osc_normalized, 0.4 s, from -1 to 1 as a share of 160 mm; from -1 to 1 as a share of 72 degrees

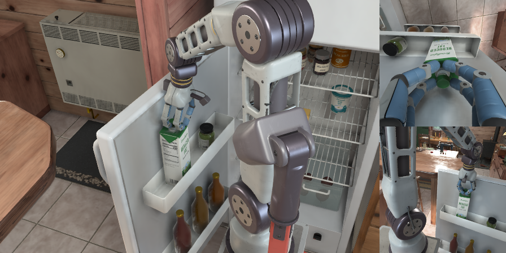R 580 -215 1106, 15 -2 -99, 13 99 0, 3, tips 18 -12 144, 18 8 143, -18 19 146, -18 -19 146. Base. Camera 150 640 1852, 33 -71 -62, -92 -38 -6

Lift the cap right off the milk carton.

[-0.001, -0.001, 0.305, -0.001, -0.001, -0.017, 0.95, 0.000, 0.000, 0.000, 0.000, 0.000, 0.000, 0.000, 0.000, 0.000, 0.000, 0.000, 0.000, 0.000, 0.000, 0.000]
